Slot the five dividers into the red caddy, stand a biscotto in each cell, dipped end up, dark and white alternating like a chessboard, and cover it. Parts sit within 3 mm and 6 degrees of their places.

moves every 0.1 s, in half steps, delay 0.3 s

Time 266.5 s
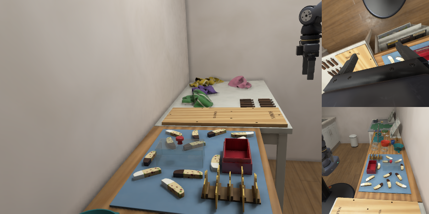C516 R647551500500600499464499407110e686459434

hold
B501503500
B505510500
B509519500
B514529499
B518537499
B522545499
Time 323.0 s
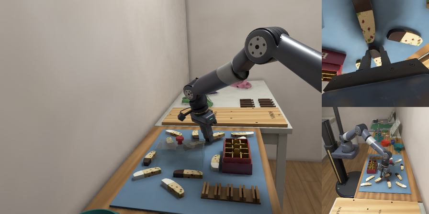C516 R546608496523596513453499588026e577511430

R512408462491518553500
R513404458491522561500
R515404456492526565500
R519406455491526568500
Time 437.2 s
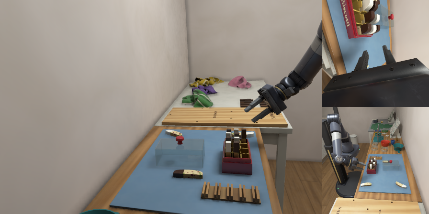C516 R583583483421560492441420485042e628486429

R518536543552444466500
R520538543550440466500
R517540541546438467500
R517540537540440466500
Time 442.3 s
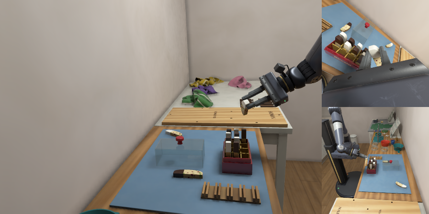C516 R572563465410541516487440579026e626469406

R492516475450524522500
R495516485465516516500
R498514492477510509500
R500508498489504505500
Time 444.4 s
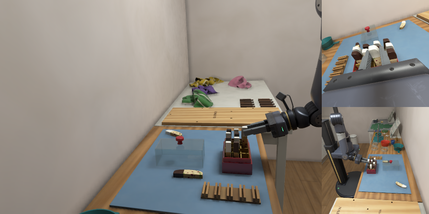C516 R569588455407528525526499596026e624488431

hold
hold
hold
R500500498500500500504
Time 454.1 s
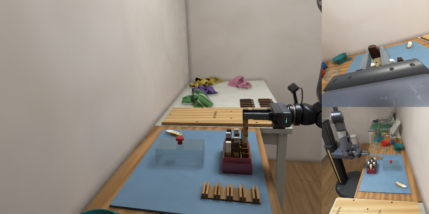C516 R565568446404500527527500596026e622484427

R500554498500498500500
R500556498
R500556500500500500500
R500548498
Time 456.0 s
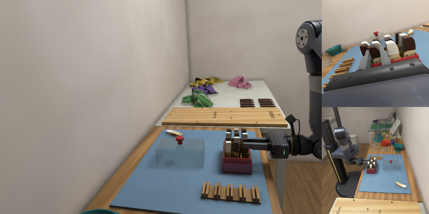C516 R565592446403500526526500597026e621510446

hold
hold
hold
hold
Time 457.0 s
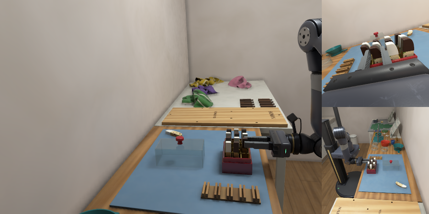C516 R567590445403500526526499597030e623507445

R483450522538476477500
R468454538547472471505
R454464551552468468500
R446474561554468467508
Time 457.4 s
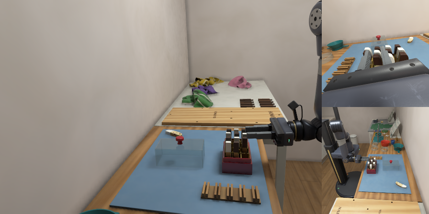C516 R567580448401507515513479597030e625492434

R442484570556468467500
R441494575556470467500
R440502577556470467500
R441508577554470467500
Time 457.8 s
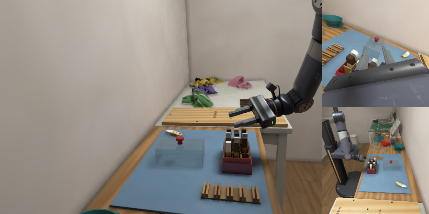C516 R555575461404529498481443579039e618482424

R442512579554468467500
R440516579556468467503
R440522581556468467500
R442526581556470467500
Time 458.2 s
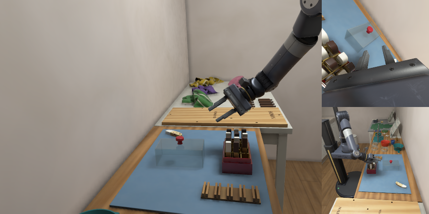C516 R542576478416554493448425542039e609484425

R446528580556470467500
R445530582558468466500
R447536582556468467500
R448542579556470467500
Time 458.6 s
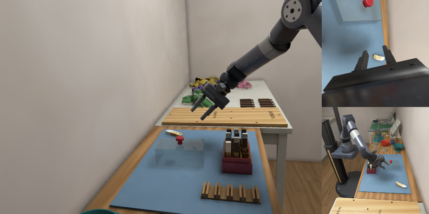C516 R529581496434575502425434495042e598493429

R451550575556470467500
R459554565552470468500
R467554553547474471500
R474548541540478477500
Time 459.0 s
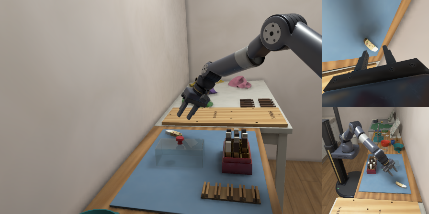C516 R517590514451584523419465453042e586508434

R485538524529484483500
R494528512518490490500
R498514502
hold
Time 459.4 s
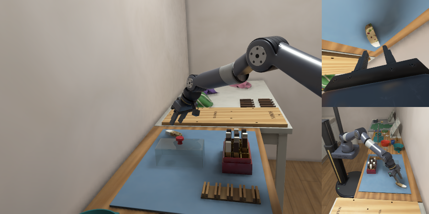C516 R511600524460583540425496434042e579520435

R502500498500500500500
hold
hold
R502504498
R499512496
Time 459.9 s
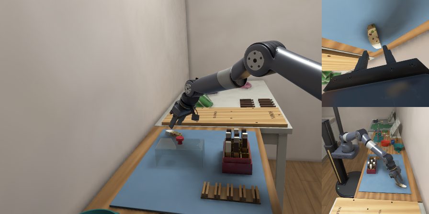C516 R511602524461582542427500432042e578521435

R497520497
R497526497502500500500
R500528498
R500526498
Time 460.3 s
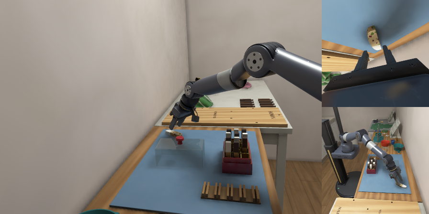C516 R510605524461582542426500432042e578523436

R502520498
R502512498
R502506500
hold
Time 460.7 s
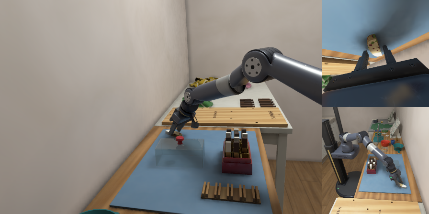C516 R510611524461582542426500432042e577526436

hold
R502498498500502500483
hold
hold
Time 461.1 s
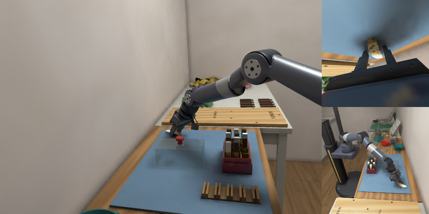C516 R510612524461582542426500432042e577527436

hold
hold
hold
hold
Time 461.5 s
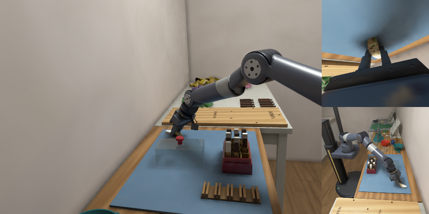C516 R510612524462582543426500433027e576527436

hold
R504496499
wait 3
R502492498500498500500
R503488495500496500500
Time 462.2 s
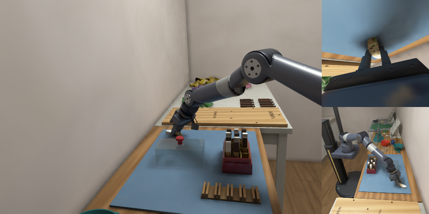C516 R510611524462582543426500433027e577527436

R510480492500488498500
R519476483498476498500
R535474472498462498500
R548478458497450497500
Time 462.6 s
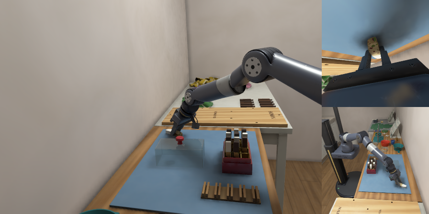C516 R511610523461582541429501430027e578525436

R560484448497438497500
R568492439500428498500
R571502435500422502500
R571510435498422502500
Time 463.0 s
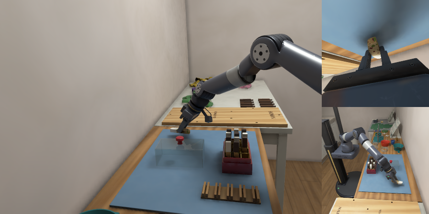C516 R520605515451584523458500409027e586514437

R563516443498430502500
R553518451498442502500
R538516467498458502500
R524512480500474500500
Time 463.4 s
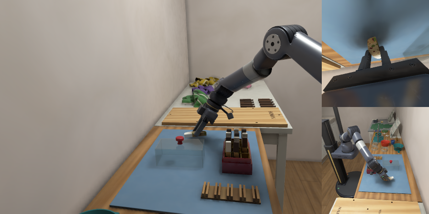C516 R533606503444583497506500400027e594511440

R512508489500488500500
hold
hold
hold
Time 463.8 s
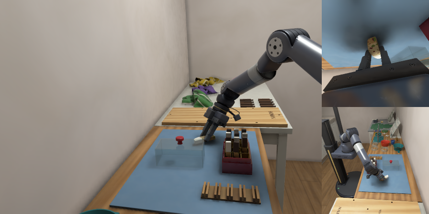C516 R540610497446582481534500406027e597514442

R500500498
R500502498
R500504498
R502504500
R502506500
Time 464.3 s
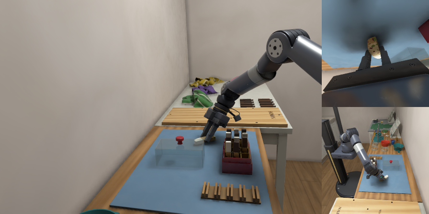C516 R540610497446582481534500406027e597515443

R500508500500500498500
R500508498
R500498498500500500500
hold
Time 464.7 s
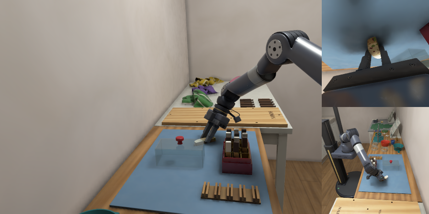C516 R540611497446582481534500406027e597516443

hold
hold
hold
hold
R502498498500500500515
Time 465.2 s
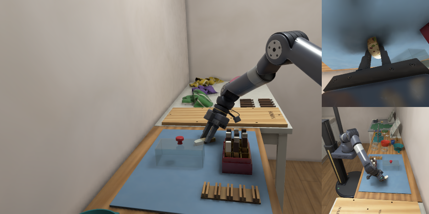C516 R540611497446582481534500406027e597516443

hold
hold
hold
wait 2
R500490500500504498500
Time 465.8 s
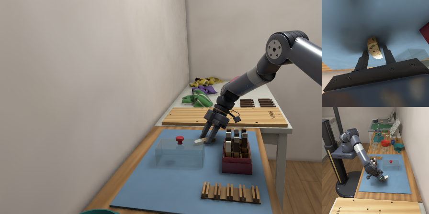C516 R540611497446582480534500406042e597516443

R502480500497508497500
R502462500492516492500
R502444500486528485500
R502424498483542477500
R502408500480556474500
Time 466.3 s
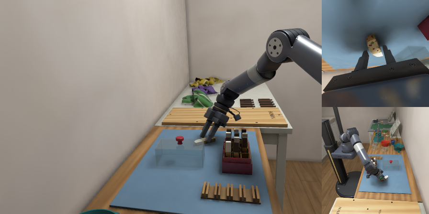C516 R540607497448583481527496404042e597513442

R500400500479564472500
R500396500481570471500
R498394498486574474500
R496394499491578477500
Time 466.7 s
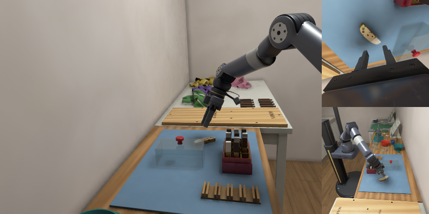C516 R541589498458590487486480403042e596501434

R491402498494580481500
R487418495494580483500
R480446492494582483500
R475482491494584483500
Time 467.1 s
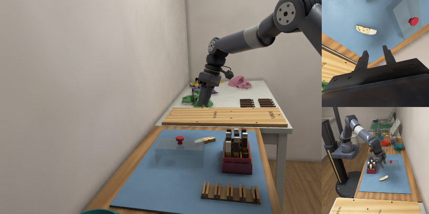C516 R539567498471596500433480429042e595490425

R477526491492582483500
R481558490494582481500
R490582492495582479500
R494594493499584478500
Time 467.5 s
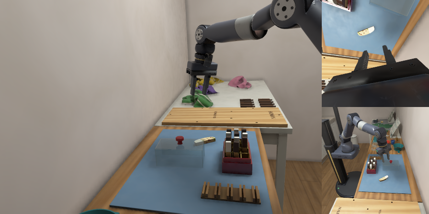C516 R535562496488599508402490483042e588491422

R499596496505582478500
R503594497511582477500
R503592497517580478500
R504588499524576480500
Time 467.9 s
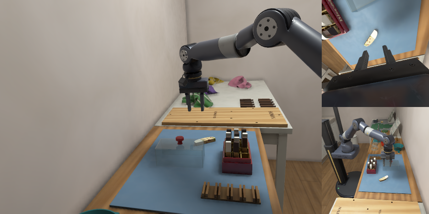C516 R533582495511599508410506543042e578504426

R506576499525564484500
R506562499524552488500
R504544499519538492500
R504526499511524495500
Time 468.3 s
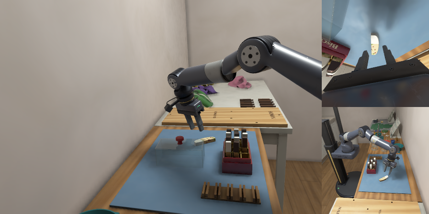C516 R534601495532594511448507585042e569520428

R504512499
hold
hold
hold
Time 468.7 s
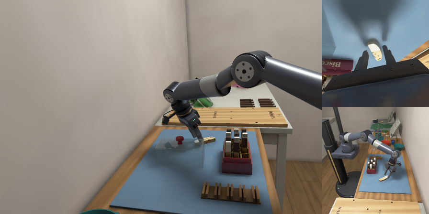C516 R534608495539591513466501594042e567527429

R500502498
R500506498502500502500
R499512496
R499514496
R500514498
